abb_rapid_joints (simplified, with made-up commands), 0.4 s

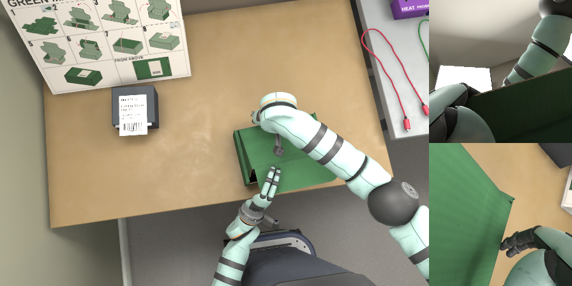R joints 75 -1 -39 43 68 -108 15, 561 19 927, -7 -59 -80, 48 69 -55, 81, tips 13 -10 103, 20 87 105, 3 89 106. L joints 2 8 -27 92 -11 56 -11, 432 51 975, 85 -51 12, 9 -8 -99, 25, tips 13 -19 104, 17 -55 104, 3 -59 105. Torso joints 292. Base. Camera 358 208 1810, 20 -3 -98, -14 -99 0
T_ROB_R: MoveAbsJ [74.8,-1.3,-39.3,42.8,67.6,-107.7,15.5], v10, fine, tool0;
T_ROB_R: g_MoveTo 80.6;
T_ROB_R: Set_thumb [13.0,-10.2,103.4];
T_ROB_R: Set_index [19.9,86.5,104.5];
T_ROB_R: Set_middle [3.1,89.5,105.6];
T_ROB_L: MoveAbsJ [1.5,8.5,-27.3,92.4,-10.7,56.3,-10.9], v10, fine, tool0;
T_ROB_L: g_MoveTo 25.3;
T_ROB_L: Set_thumb [12.8,-19.2,104.0];
T_ROB_L: Set_index [17.2,-55.2,104.3];
T_ROB_L: Set_middle [2.9,-59.0,104.8];
Set_torso [291.7];
Set_base [0.0,0.0,0.0];

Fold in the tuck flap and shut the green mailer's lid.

T_ROB_R: MoveAbsJ [74.1,-1.0,-37.6,43.3,68.3,-105.8,16.9], v20, fine, tool0;
T_ROB_R: Set_thumb [13.1,-10.2,103.3];
T_ROB_R: Set_index [19.1,79.2,106.3];
T_ROB_R: Set_middle [3.2,89.5,105.5];
T_ROB_L: MoveAbsJ [-4.3,7.8,-27.5,105.6,1.7,34.5,0.8], v150, fine, tool0;
T_ROB_L: g_MoveTo 27.8;
T_ROB_L: Set_thumb [12.7,-19.1,104.0];
T_ROB_L: Set_index [17.4,-60.4,105.0];
T_ROB_L: Set_middle [2.8,-58.6,105.1];
Set_base [0.1,0.0,0.0];
